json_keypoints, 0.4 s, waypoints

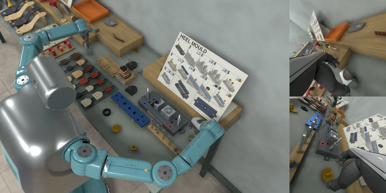R 622 -377 64, -1 0 -100, 50 87 -1, 63, tips 15 8 125, 24 85 125, 6 86 125. L 592 538 92, 0 0 -100, -35 -94 0, 72, tips 15 -3 125, 24 -90 126, 6 -90 126. Base. Camera 2 -719 1176, 41 48 -78, 75 -66 -1
{"right": {"points": [623.0, -376.5, 184.0, 601.3, -412.6, 64.2, 642.9, -340.9, 63.7], "thumb": [15.3, 7.7, 124.7], "index": [24.2, 85.4, 125.1], "middle": [6.0, 85.6, 125.3]}, "left": {"points": [592.2, 537.9, 212.0, 576.1, 495.3, 91.8, 608.5, 581.4, 92.2], "thumb": [15.4, -3.4, 124.6], "index": [23.8, -90.3, 125.6], "middle": [6.0, -90.3, 125.7]}, "base": [0.0, 0.0, 0.000]}

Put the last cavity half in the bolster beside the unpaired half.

{"right": {"points": [623.0, -376.4, 184.0, 601.3, -412.6, 64.3, 642.9, -341.0, 63.8], "thumb": [15.3, 8.0, 124.7], "index": [24.2, 85.2, 125.1], "middle": [6.0, 85.5, 125.3]}, "left": {"points": [591.9, 535.7, 191.6, 577.7, 496.9, 71.5, 606.4, 575.3, 71.8], "thumb": [15.5, -8.6, 124.6], "index": [23.7, -84.6, 125.6], "middle": [6.0, -83.6, 125.7]}, "base": [0.1, 0.2, 0.000]}
